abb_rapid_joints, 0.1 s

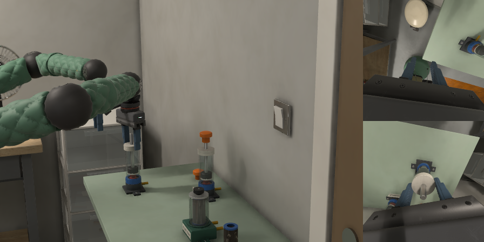R joints 118 46 -111 109 -73 84 43, 732 -204 166, 1 0 -100, -27 96 0, 54. L joints 105 33 -91 110 -76 92 -102, 678 20 184, 0 0 -100, 0 -100 0, 38. Torso joints 546. Camera 156 -1962 724, 39 89 -25, 91 -40 -2
T_ROB_R: MoveAbsJ [117.6,46.3,-110.5,109.0,-73.0,83.7,43.1], vmax, fine, tool0;
T_ROB_R: g_MoveTo 54.1;
T_ROB_L: MoveAbsJ [104.8,32.5,-90.6,110.5,-76.2,92.3,-101.9], vmax, fine, tool0;
T_ROB_L: g_MoveTo 37.7;
Set_torso [546.2];

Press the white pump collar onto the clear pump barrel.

T_ROB_R: MoveAbsJ [116.9,46.2,-111.0,109.2,-73.5,83.1,43.2], vmax, fine, tool0;
T_ROB_R: g_MoveTo 44.3;
T_ROB_L: MoveAbsJ [104.7,32.4,-90.6,110.2,-76.1,92.3,-102.1], vmax, fine, tool0;
Set_torso [544.8];
